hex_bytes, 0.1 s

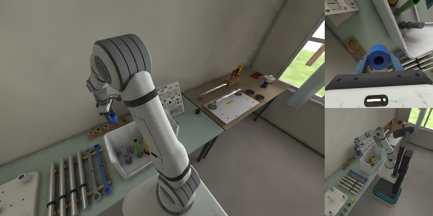R -306 540 468, -1 100 0, 10 0 -100, 55. Base. Head -32 45. Camera 848, 0 71 71, 100 0 0

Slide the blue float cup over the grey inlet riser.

84E8CB7498128017778E2800800800800800
